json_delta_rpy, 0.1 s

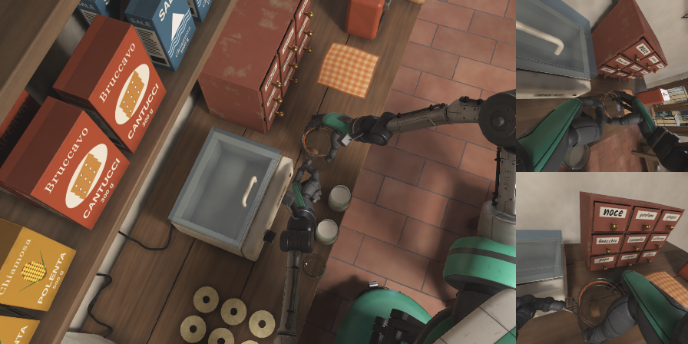R 477 -437 96, 29 37 -88, 80 -60 1, 83, tips 17 -1 125, 22 97 125, 5 96 125, -12 93 121, -27 93 108. L 427 -342 151, -45 -87 -20, -79 28 54, 0, tips 33 -78 95, 28 -110 122, 5 -41 64, -10 -37 59, -22 -37 55. Camera 334 79 1305, 21 -29 -93, -92 -39 -8

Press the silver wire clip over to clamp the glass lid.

{"right": {"grip": 0.71}, "left": {"position": {"x": -0.4, "y": -2.6, "z": 0.6}}}
